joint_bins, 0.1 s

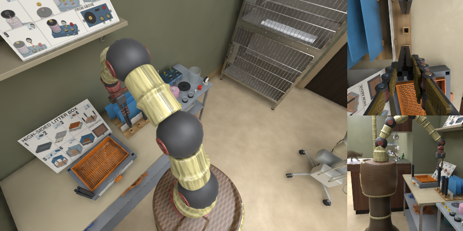R joints 11 27 30 81 0 42 -97, 646 -124 257, 1 0 -100, -100 7 -1, 25. Torso joints 344. Base. Camera 26 134 1075, 37 -44 -82, -76 -65 0

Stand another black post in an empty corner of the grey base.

121 127 127 128 128 130 135 0 128 128 128 128
